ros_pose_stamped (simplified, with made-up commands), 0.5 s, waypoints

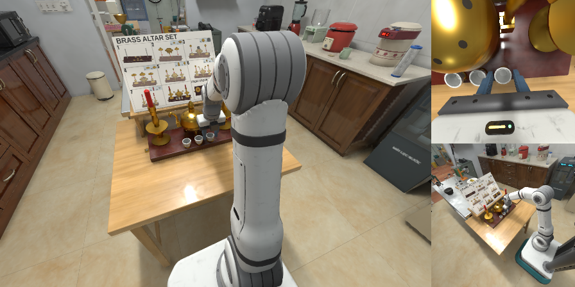R 546 -88 56, 17 -1 -98, -4 -100 0, 44. Base. Head -23 43. Camera 0 118 550, 67 -29 -68, -39 -92 0
pose: {position: {x: 0.5460, y: -0.0881, z: 0.0561}, orientation: {x: 0.996, y: -0.018, z: 0.088, w: 0.002}}
gripper: {position: 0.0440}
base: {forward: 0.0000, left: 0.0000, turn_left: 0.000}
head: {pan: -0.402, tilt: 0.751}

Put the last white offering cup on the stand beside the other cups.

pose: {position: {x: 0.5410, y: -0.0883, z: 0.1128}, orientation: {x: 0.996, y: -0.018, z: 0.085, w: 0.002}}
gripper: {position: 0.0552}
